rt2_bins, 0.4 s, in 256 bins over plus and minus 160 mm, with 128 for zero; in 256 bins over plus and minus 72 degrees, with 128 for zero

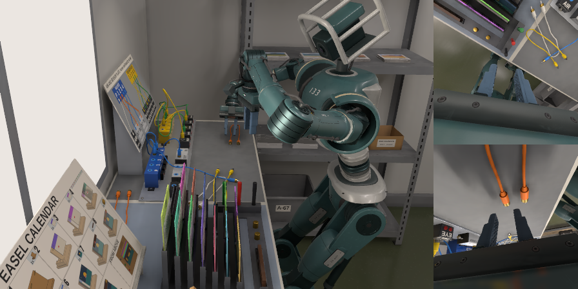R 382 -422 53, 5 58 -81, -100 5 -2, 29. L 328 166 316, 1 1 -100, 35 -94 0, 32. Base. Camera 401 1388 807, 2 -91 -41, -100 -3 2

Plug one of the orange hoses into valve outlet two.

0 126 127 104 128 128 129 188 128 128 128 128 128 128 182 128 128 128
